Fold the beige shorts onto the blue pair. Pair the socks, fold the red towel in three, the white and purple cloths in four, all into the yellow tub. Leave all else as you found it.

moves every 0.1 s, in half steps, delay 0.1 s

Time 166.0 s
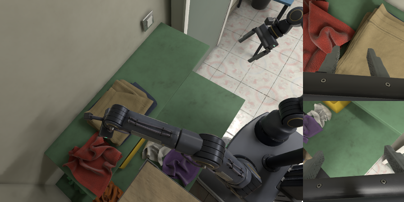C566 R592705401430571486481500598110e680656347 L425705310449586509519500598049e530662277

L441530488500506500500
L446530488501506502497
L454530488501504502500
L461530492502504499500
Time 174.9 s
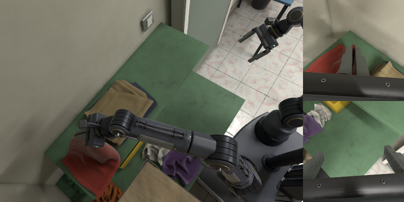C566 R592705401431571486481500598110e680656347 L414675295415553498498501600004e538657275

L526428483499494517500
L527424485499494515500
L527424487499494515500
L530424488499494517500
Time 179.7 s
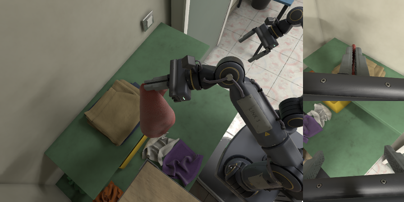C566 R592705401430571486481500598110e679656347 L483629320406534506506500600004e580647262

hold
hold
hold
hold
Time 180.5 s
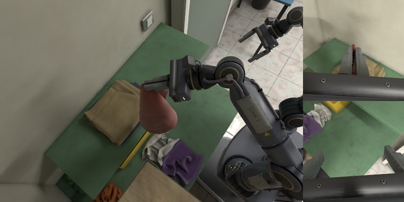C566 R592705401430571486481500598110e679656347 L483629320406534506506500600004e580647262

hold
hold
hold
hold
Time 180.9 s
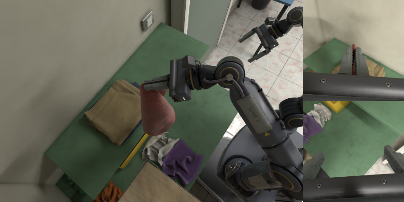C566 R592705401430571486481500598110e679656347 L483629320406534506506500600004e580647262

hold
hold
hold
hold
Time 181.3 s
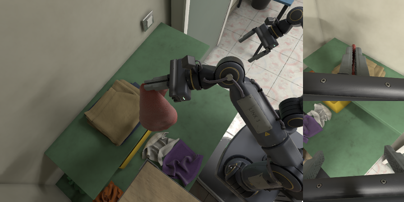C566 R592705401430571486481500598110e679656347 L483629320406534506506500600004e580647262

hold
B498498502
B491489508
B481477516
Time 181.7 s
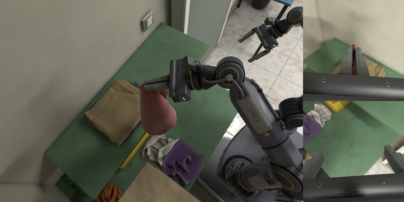C566 R592705401431571486480500598110e680656347 L483629319406534506506500600004e580647262

B472466524
B468460528
B466458530
B468461528
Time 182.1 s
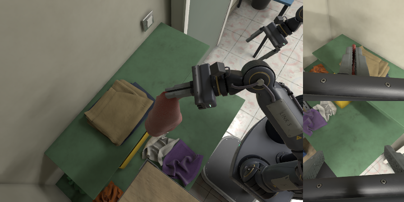C566 R603705401432570481473500596110e693656353 L501629312406534499499500600004e599647261

B475470522
B484480515
hold
hold
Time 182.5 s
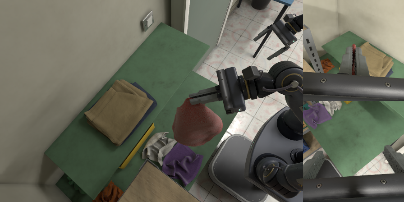C566 R612705402433570477468500595110e705656360 L515629307406534494493500600004e617647262

B500500500
hold
hold
hold
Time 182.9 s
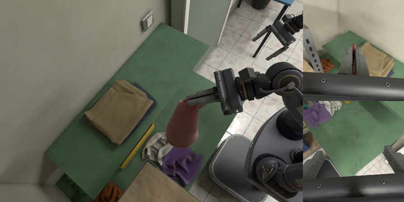C566 R611705402433571477467500595110e705656360 L514629307406534494493500600004e618647262

hold
hold
hold
R501500497 L501500497
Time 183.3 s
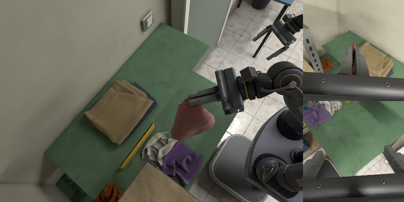C566 R611705402433571477467500595110e705656360 L514629307406534494493500600004e618647263

R501508497e500510500 L501508497e500510500
R501524497e500526500 L501524497e500526500
R501540497e500538500 L501540496e501538497
R501550497e498540501 L501550496e505542496
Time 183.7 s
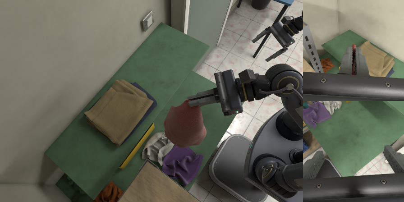C566 R611709402433571477467500595110e705658360 L514633307406534494493500600004e618649262

R499546498e498540501 L501548496e503540497
R501544497e500542500 L501544497e502542499
R501540497e500542500 L503540497e501542502
R501536497e500542500 L503538495e501542502
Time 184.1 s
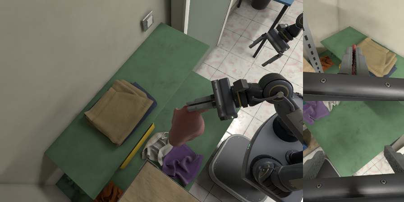C566 R611720402433571477467500595110e705667360 L514643307406534494493500600004e618658262

R501538497e500542500 L501538496e501542502
R501532497e500540500 L501532497e497540505
R499520498e502536499 L501520497e496534508
hold
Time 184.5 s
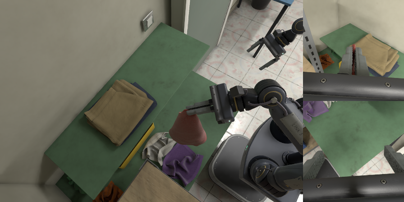C566 R611727402433571477467500595110e705676360 L514651307406534494493500600004e618667262

hold
hold
hold
R501500497
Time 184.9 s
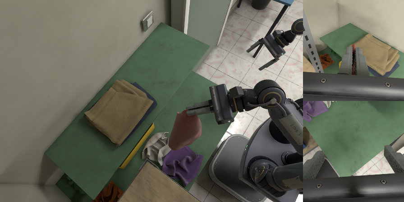C566 R611728402433571477467500595110e705678360 L514651307406534494493500600004e618669263

hold
hold
hold
hold
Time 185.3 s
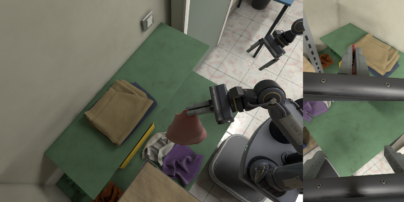C566 R611728402433571477467500595110e705678360 L514651307406534494493500600004e618669262

hold
hold
hold
hold
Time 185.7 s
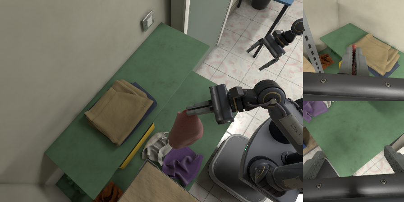C566 R611728402433571477467500595110e705678360 L514651307406534494493500600004e618669262

hold
hold
hold
hold
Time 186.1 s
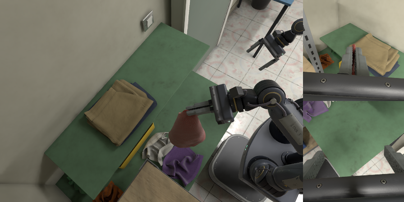C566 R611728402433571477467500595110e705678360 L514651307406534494493500600004e618669262

hold
hold
hold
hold
